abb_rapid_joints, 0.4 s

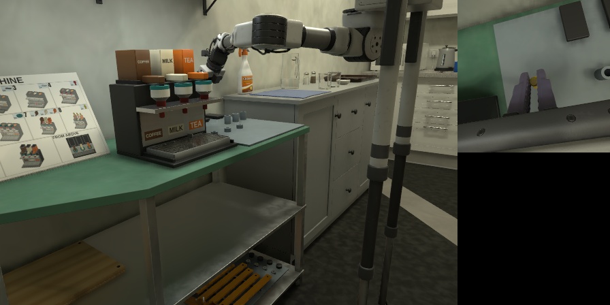R joints -70 96 92 108 108 59 -43, 830 130 964, 58 -3 -82, -3 -100 1, 11. Torso joints 648. Base. Camera -124 1178 1103, 59 -76 -27, -79 -61 -3
MoveAbsJ [-70.3,95.9,91.6,107.8,107.5,58.6,-42.7], vmax, fine, tool0;
g_MoveTo 10.9;
Set_torso [648.4];
Set_base [0.0,0.0,0.0];

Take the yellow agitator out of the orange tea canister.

MoveAbsJ [-67.2,92.4,95.5,104.1,111.1,56.7,-43.4], vmax, fine, tool0;
g_MoveTo 0.4;
